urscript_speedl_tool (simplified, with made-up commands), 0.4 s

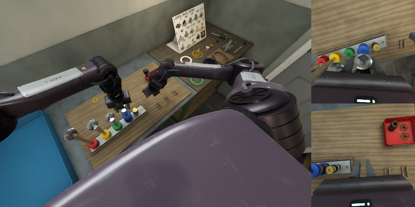R -42 615 428, -27 91 30, 75 0 66, 16. L -177 569 292, 0 100 0, 95 0 32, 51. Camera 752, 0 87 50, 100 0 0

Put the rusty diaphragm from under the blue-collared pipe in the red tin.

right: speedl(in_tool([-0.082, -0.225, -0.003, 0.01, 0.34, 0.01]), a=5)
right: rq_move(217)
left: speedl(in_tool([0.102, -0.154, -0.040, 0.00, 0.00, 0.00]), a=5)
left: rq_move(160)
